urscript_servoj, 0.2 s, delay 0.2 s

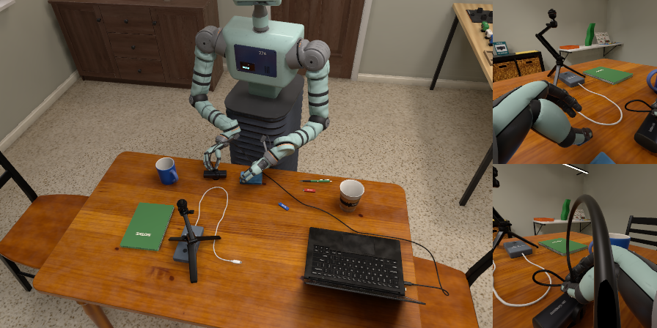R joints 14 17 -54 105 106 88 -77, 445 -62 58, 68 35 -65, 62 -75 24, 3, tips 16 32 103, 17 46 104, 4 50 106. L joints 6 12 -11 109 52 -58 38, 461 88 83, 12 -68 -72, -99 0 -16, 29, tips 13 -18 104, 18 -59 105, 3 -60 105. Torso joints 265. Base. Camera 1402 538 1151, -65 -30 -69, -39 92 -4
servoj([0.2521, 0.2985, -0.9353, 1.8297, 1.8431, 1.5327, -1.3473]) # right
rq_move(245) # right
set_thumb([0.016, 0.032, 0.103]) # right
set_index([0.017, 0.046, 0.104]) # right
set_middle([0.004, 0.050, 0.106]) # right
servoj([0.1086, 0.2007, -0.1987, 1.8964, 0.9162, -1.0051, 0.6548]) # left
rq_move(165) # left
set_thumb([0.013, -0.018, 0.104]) # left
set_index([0.018, -0.059, 0.105]) # left
set_middle([0.003, -0.060, 0.105]) # left
set_torso([0.265])
set_base([0.000, 0.000, 0.0000])

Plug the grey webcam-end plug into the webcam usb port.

servoj([0.2532, 0.2995, -0.9383, 1.8144, 1.8443, 1.5241, -1.3313]) # right
rq_move(255) # right
set_thumb([0.015, 0.046, 0.097]) # right
set_index([0.016, 0.036, 0.100]) # right
set_middle([0.004, 0.042, 0.102]) # right
servoj([0.1097, 0.1996, -0.1993, 1.8937, 0.9152, -1.0041, 0.6544]) # left
rq_move(163) # left
set_base([0.000, 0.000, -0.0001])
